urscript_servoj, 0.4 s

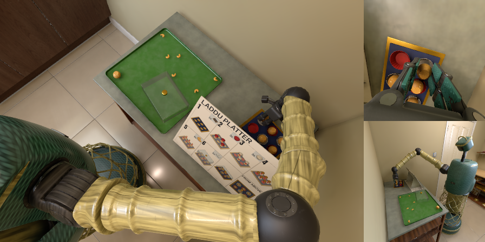R joints 150 57 -4 89 125 57 -66, 657 -718 58, 1 0 -100, 89 -46 1, 32. Torso joints 599. Base. Camera 225 -447 930, 27 8 -96, 42 -91 4
servoj([2.6161, 0.9949, -0.0687, 1.5482, 2.1829, 0.9944, -1.1580])
rq_move(182)
set_torso([0.599])
set_base([0.000, 0.000, 0.0000])

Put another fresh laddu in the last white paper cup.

servoj([2.5777, 0.9936, -0.0645, 1.5532, 2.1788, 0.9553, -1.1498])
rq_move(192)
set_base([0.000, 0.000, -0.0004])
